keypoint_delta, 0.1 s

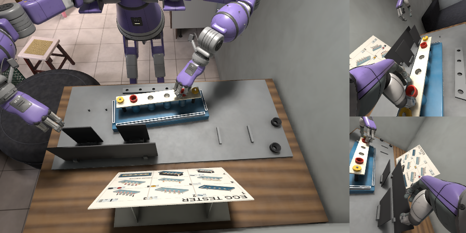R -394 563 293, 0 100 0, 88 0 -48, 38, tips 15 20 124, 24 73 126, 6 74 125, -10 40 66. L 43 643 496, -3 100 2, 67 0 75, 38, tips 15 -20 125, 24 -73 126, 6 -73 125, -10 -41 66. Base. Camera 797, 1 87 49, 100 -1 0

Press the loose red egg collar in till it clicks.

R500500500496500502504500498t499500501i500501500m500501500r500500500 L496496504504500491510499497t500500500i500500500m500500500
